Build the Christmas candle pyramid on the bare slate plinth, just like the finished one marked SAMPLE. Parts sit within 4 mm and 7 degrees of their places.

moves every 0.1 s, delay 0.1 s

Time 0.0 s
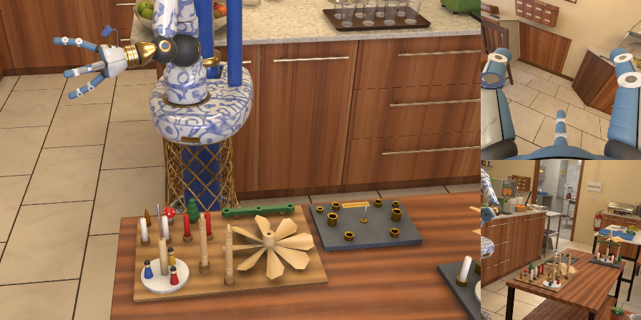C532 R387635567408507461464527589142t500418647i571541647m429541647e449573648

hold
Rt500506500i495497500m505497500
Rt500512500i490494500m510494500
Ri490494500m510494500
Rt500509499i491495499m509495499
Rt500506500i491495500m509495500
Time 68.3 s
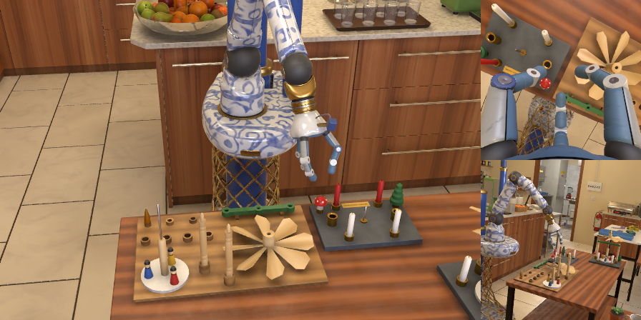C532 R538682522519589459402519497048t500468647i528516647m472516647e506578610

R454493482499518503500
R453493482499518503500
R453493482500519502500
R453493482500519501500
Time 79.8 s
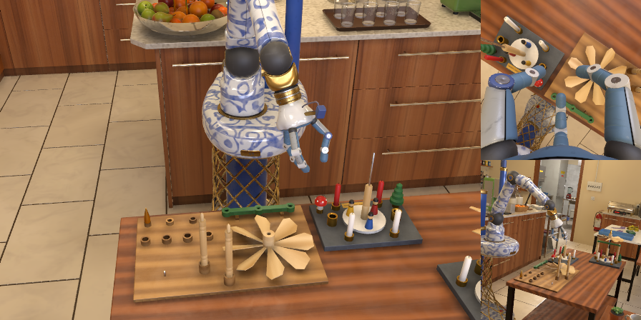C532 R533671515531588465405526481051t500466646i529517646m471517646e498578608

R452500474499518501500
R451500474499519502500
R451499474500519502500
R452500473503517503500
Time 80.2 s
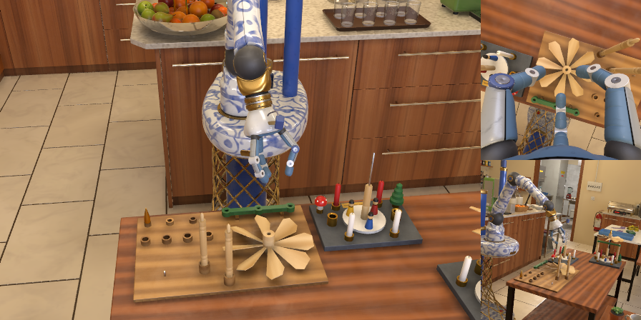C532 R512671503519588458403525507051t500466646i529517646m471517646e496580604

R451500473505516503500e494514476
R451502473505515503500
R452503473505514502500
R457505475504512501500
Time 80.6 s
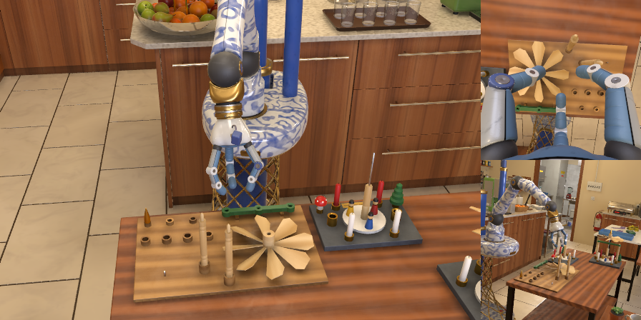C532 R490671491507592461407520532051t500466646i529517646m471517646e494585594

R462507480503509501500
R473506486501505501500
R484505492500503501500
R493503497
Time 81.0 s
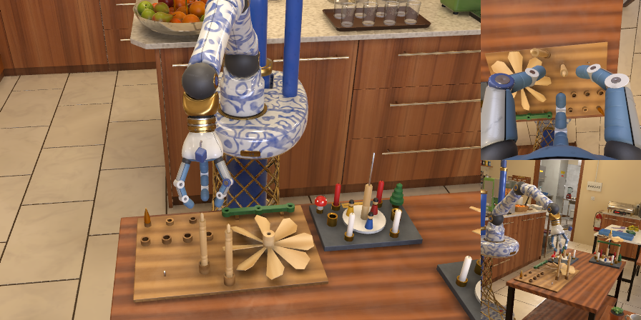C532 R476674483502594465411518543051t500466646i529517646m471517646e490594583

R498501499
R500500500499500500500
hold
R500499500
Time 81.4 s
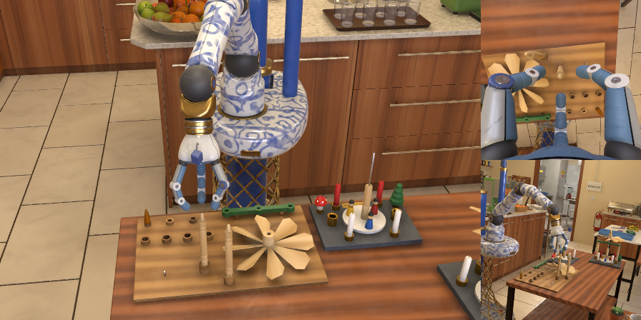C532 R475675483501593464412518544051t500466646i529517646m471517646e490595582

R500500500t500502500i498499500m502499500
R500505500t500504500i496498500m504498500
R501511500
R501517500t500504500i496498500m504498500
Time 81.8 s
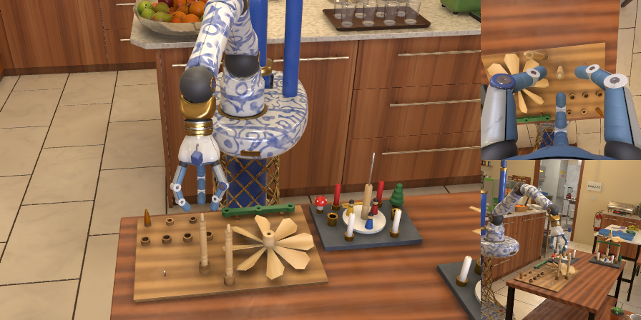C532 R475676483501593464412518544046t500469646i527515646m473516646e489595582

R501521500t500504500i496498500m504498500
R500524499499499500500t500504500i496498500m504498500
R500525500t500504500i496498500m504498500
R500524500t500504500i496498500m504498500
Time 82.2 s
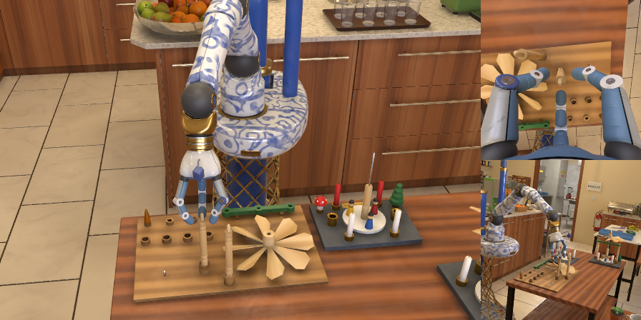C532 R475687483502593464411518543035t500474646i522513646m478513646e489598579

R501522500t500504500i496498500m504498500
R500519500t500504500i496498500m504497500
R500514500499500500500t500504500i496497500m504497500
R500507501t500504500i496497500m504497500
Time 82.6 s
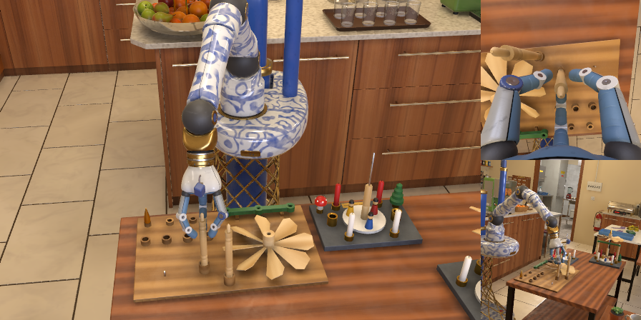C532 R475695482502593463411518543027t500478646i518511646m482511646e489600577

Rt500504500i496497500m504498500
Rt500504500i496498500m504498500
Rt500504500i496498500m504498500
Rt500504500i496498500m504498500
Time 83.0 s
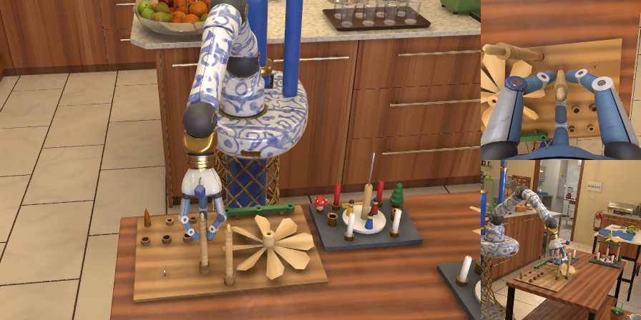C532 R475696483502593463411519542017t500483646i514508647m486508646e488600577

Rt500504500i496497500m504497500
R500499500t500504498i493496496m507496496
R500494500t500513493i482490488m517490489
R500488500t500521487i473485479m526485480
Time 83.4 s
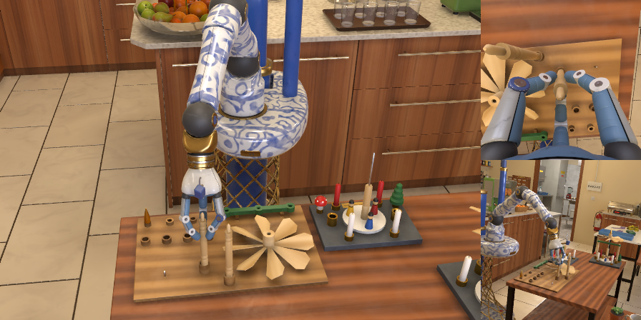C532 R475696483502593463411519542013t500485647i512507647m488507647e488600577

R500481500t500522487i473485479m526485480
R502476501t500521487
R511474505499499500500
R521474510498497500500t500520488
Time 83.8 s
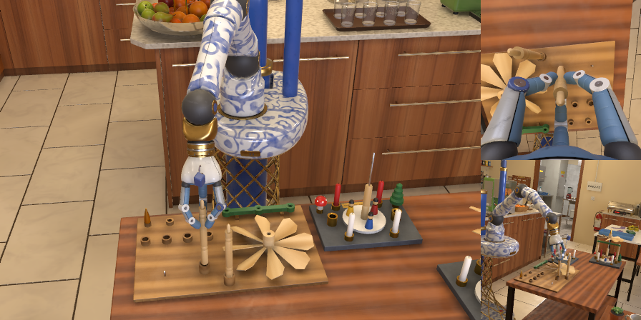C532 R476687483502593463411519542010t500486645i511507646m490506645e489598579

R533479517497495500500
R543484522495493500500
R548489524494492500500
R548492525496492500500
